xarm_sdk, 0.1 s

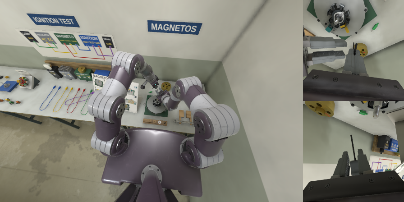R 509 5 994, 80 43 -42, -58 74 -34, 24. L 532 33 1018, 22 -27 -94, 79 62 1, 3. Base. Camera 9 8 1688, 49 6 -87, 11 -99 0
right.set_servo_cartesian([508.7, 5.1, 993.9, -141.3, 57.2, -108.2])
right.set_gripper_position(219)
left.set_servo_cartesian([532.1, 32.7, 1017.6, 179.5, 20.1, 127.8])
left.set_gripper_position(30)
base.move(0.0, 0.0, 0.0)

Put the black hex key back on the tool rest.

right.set_servo_cartesian([521.1, 10.5, 983.9, -140.9, 57.8, -108.4])
left.set_servo_cartesian([532.3, 32.8, 1017.5, 179.5, 20.0, 127.8])
left.set_gripper_position(0)
base.move(-0.1, 0.0, 0.0)
